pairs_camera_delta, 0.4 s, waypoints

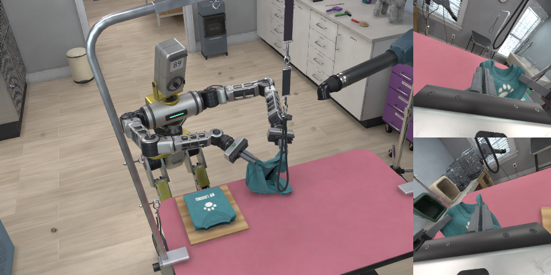R 201 97 1728, 76 47 -44, -63 70 -34, 4. L 336 58 1775, 5 69 -73, -98 -10 -16, 4. Base. Camera 2189, -8 -82 -57

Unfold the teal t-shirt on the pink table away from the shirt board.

R: position x=-16 y=-52 z=-3 rotation rx=-1.7 ry=+1.4 rz=-6.6 grip=-4 | L: position x=-13 y=-52 z=-4 rotation rx=-5.6 ry=+3.5 rz=+5.2 grip=+1
